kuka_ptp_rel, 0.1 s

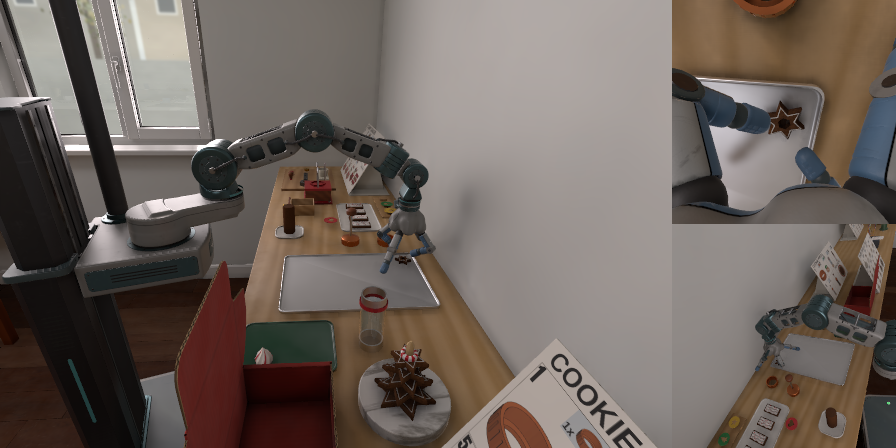R joints -15 33 63 57 0 60 39, 711 -115 20, 0 0 -100, 54 -84 0, 40, tips 0 -29 128, 125 0 138, 0 29 127, -124 0 138. Torso joints 573. Base. Camera 190 -887 540, 33 85 -42, 94 -35 2

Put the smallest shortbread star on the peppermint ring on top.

PTP_REL {A1 0.42, A2 -0.52, A3 0.70, A4 -0.40, A5 -0.01, A6 -0.28, A7 -1.26}
GRIP(40.3)
